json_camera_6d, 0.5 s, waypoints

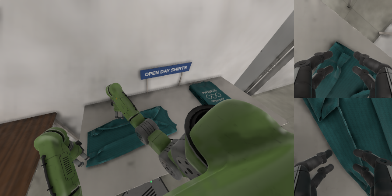R -197 128 771, 0 69 72, -6 72 -69, 44, tips 18 -30 147, 18 30 146, -18 30 147, -18 -30 147. L -378 340 569, 0 70 72, -79 -44 42, 43, tips 18 30 147, 18 -30 146, -18 -29 146, -18 30 147. Base. Head -34 46. Camera 1549, 0 -70 -72
{"right": {"position": [-0.197, 0.128, 0.771], "rotation": [0.998, 0.044, -0.044, -0.063, 0.718, -0.693], "gripper": 0.044, "thumb": [0.018, -0.030, 0.147], "index": [0.018, 0.030, 0.146], "middle": [-0.018, 0.030, 0.147], "ring": [-0.018, -0.030, 0.147]}, "left": {"position": [-0.378, 0.340, 0.569], "rotation": [-0.609, 0.568, -0.553, -0.793, -0.441, 0.421], "gripper": 0.043, "thumb": [0.018, 0.030, 0.147], "index": [0.018, -0.030, 0.146], "middle": [-0.018, -0.029, 0.146], "ring": [-0.018, 0.030, 0.147]}, "base": [0.000, 0.000, 0.000], "head": [-0.601, 0.799]}

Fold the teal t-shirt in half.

{"right": {"position": [-0.283, 0.163, 0.740], "rotation": [0.857, -0.369, 0.359, 0.515, 0.614, -0.598], "gripper": 0.044, "thumb": [0.018, -0.029, 0.146], "index": [0.018, 0.030, 0.146], "middle": [-0.018, 0.030, 0.147], "ring": [-0.018, -0.030, 0.147]}, "left": {"position": [-0.371, 0.346, 0.577], "rotation": [-0.348, 0.673, -0.652, -0.937, -0.249, 0.243], "gripper": 0.043, "thumb": [0.018, 0.029, 0.146], "index": [0.018, -0.030, 0.147], "middle": [-0.018, -0.030, 0.147], "ring": [-0.018, 0.030, 0.147]}, "base": [0.000, 0.000, 0.000], "head": [-0.601, 0.800]}
